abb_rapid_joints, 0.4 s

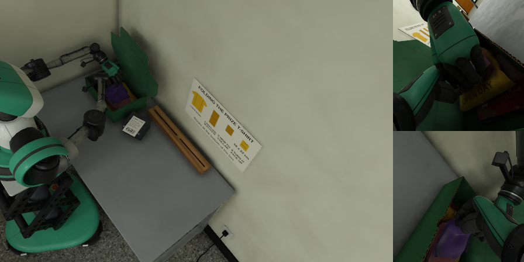R joints 77 -16 -94 41 77 -45 -31, 539 220 87, 30 -16 -94, 12 98 -13, 0, tips 11 42 123, 17 56 125, 4 58 126, -13 51 122, -28 53 109. L joints 55 27 -29 41 92 -77 -102, 618 231 87, 26 -24 -94, -5 96 -26, 0, tips 16 -43 122, 20 -58 125, 3 -56 125, -12 -51 122, -27 -53 109. Torso joints 312. Base. Camera -49 -825 1534, 48 30 -82, 74 -64 19
T_ROB_R: MoveAbsJ [77.4,-16.1,-93.5,40.7,77.2,-44.8,-31.0], vmax, fine, tool0;
T_ROB_R: g_MoveTo 0.0;
T_ROB_R: Set_thumb [11.2,42.5,122.8];
T_ROB_R: Set_index [16.9,56.1,125.2];
T_ROB_R: Set_middle [4.1,57.9,125.7];
T_ROB_R: Set_ring [-12.9,50.9,121.9];
T_ROB_R: Set_little [-27.9,52.7,109.2];
T_ROB_L: MoveAbsJ [55.0,27.0,-28.7,41.0,92.3,-77.3,-102.0], vmax, fine, tool0;
T_ROB_L: g_MoveTo 0.0;
T_ROB_L: Set_thumb [15.6,-42.8,122.3];
T_ROB_L: Set_index [20.0,-58.0,125.5];
T_ROB_L: Set_middle [3.3,-56.2,124.7];
T_ROB_L: Set_ring [-12.4,-51.5,121.9];
T_ROB_L: Set_little [-27.4,-52.9,109.3];
Set_torso [311.7];
Set_base [0.0,0.0,0.0];

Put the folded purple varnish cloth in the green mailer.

T_ROB_R: MoveAbsJ [76.6,-16.5,-93.3,39.8,77.2,-43.9,-31.7], vmax, fine, tool0;
T_ROB_R: g_MoveTo 0.5;
T_ROB_R: Set_thumb [19.2,70.2,108.4];
T_ROB_R: Set_index [19.3,37.5,117.3];
T_ROB_R: Set_middle [4.8,47.1,120.6];
T_ROB_R: Set_ring [-12.6,50.7,121.4];
T_ROB_L: MoveAbsJ [55.2,26.8,-29.0,40.2,91.9,-77.1,-102.6], vmax, fine, tool0;
T_ROB_L: Set_thumb [19.4,-69.4,108.2];
T_ROB_L: Set_index [19.7,-38.6,117.2];
T_ROB_L: Set_middle [4.3,-47.3,120.5];
T_ROB_L: Set_ring [-12.4,-51.4,121.9];
T_ROB_L: Set_little [-27.4,-52.9,109.4];
Set_base [0.2,0.1,0.0];
